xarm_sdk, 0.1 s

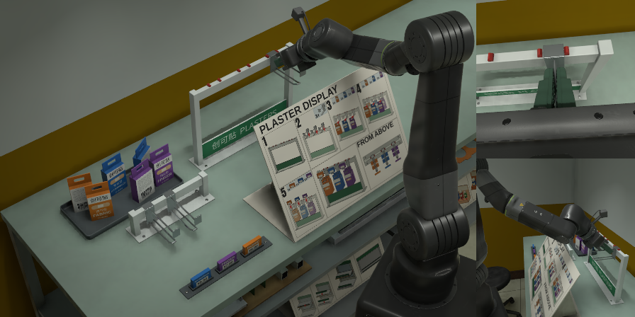R 572 -274 231, 69 -26 -68, -36 -93 0, 3. Base. Camera -143 1178 1363, 37 -64 -67, -87 -49 -2
arm.set_servo_cartesian([572.2, -273.9, 231.3, -179.8, -47.4, -21.0])
arm.set_gripper_position(24)
base.move(0.0, 0.0, 0.0)

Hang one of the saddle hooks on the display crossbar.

arm.set_servo_cartesian([572.5, -273.9, 228.9, -179.8, -47.4, -20.9])
arm.set_gripper_position(1)
